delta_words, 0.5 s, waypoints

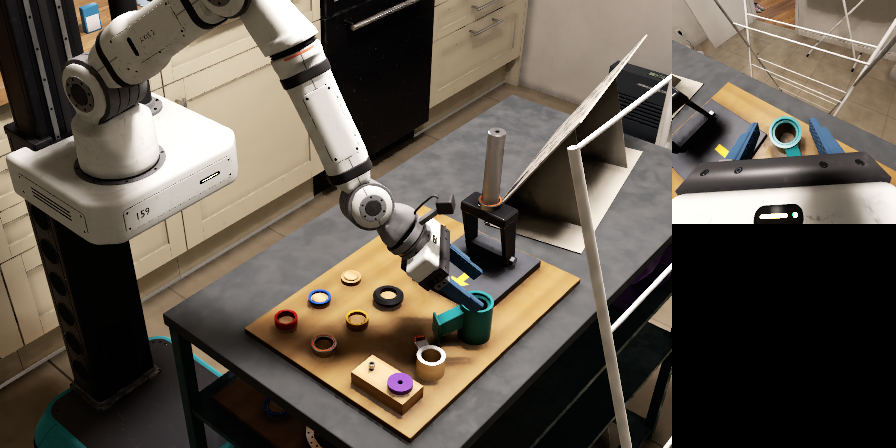R 199 860 1029, 75 66 -9, -12 0 -99, 71. Base. Camera 969, -1 58 81, 100 2 0

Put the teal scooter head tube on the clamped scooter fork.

R right 5 down 46 near 1 tipaway 0 B500500500
